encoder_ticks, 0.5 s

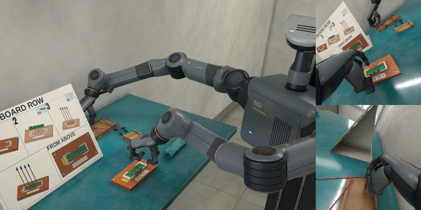R joints 48 87 -80 49 -20 57 116, 562 -573 30, -6 24 -97, 97 26 1, 0, tips 17 38 107, 24 52 110, 6 44 68, -13 41 60. L joints 88 25 -86 106 51 -55 64, 476 -212 66, 3 -3 -100, -66 75 -4, 21, tips 17 -20 107, 26 -72 109, 6 -44 74, -13 -40 66. Torso joints 543. Camera 935 705 764, -44 -79 -42, -89 46 5
2600,3040,1137,2605,1823,2699,3367,0,17,38,107,24,52,110,6,44,68,-13,41,60,3046,2335,1069,3249,2625,1425,2780,21,17,-20,107,26,-72,109,6,-44,74,-13,-40,66,543

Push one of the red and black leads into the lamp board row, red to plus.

2599,3040,1137,2605,1824,2699,3366,0,18,41,106,24,48,107,6,44,67,-13,41,60,3046,2335,1069,3249,2625,1425,2780,64,17,10,123,29,-105,124,6,-44,74,-13,-40,67,543
